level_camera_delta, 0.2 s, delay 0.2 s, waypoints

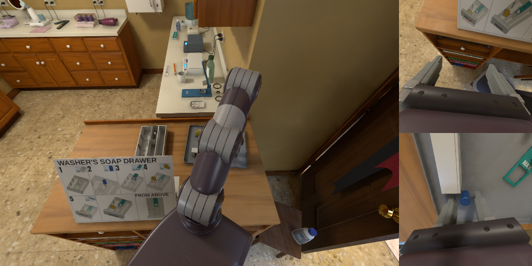R 162 750 483, 1 100 0, -7 0 100, 38. L -434 649 -23, -15 75 64, 99 11 10, 94. Base. Head -57 51. Camera 786, 0 77 63, 100 0 0

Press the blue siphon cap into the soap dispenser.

R500499500501501499462 L500500500 B500500500 E502500
